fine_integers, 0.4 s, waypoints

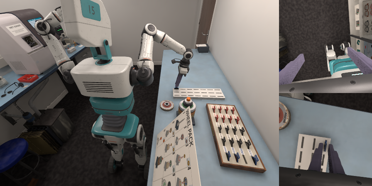R 322 -441 74, -1 21 -98, 100 4 0, 16. L 335 163 433, 0 0 -100, 0 -100 0, 128. Base. Camera -566 -377 700, 75 22 -62, 20 -97 -11
32164,-44139,7377,-20695,-21494,-2194,1592,33507,16338,43321,31405,2,-3,12800,0,0,0

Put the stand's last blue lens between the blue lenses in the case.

32136,-44164,6168,-20693,-21510,-2194,1592,33488,16426,43368,31408,2,-4,12800,-10,13,2
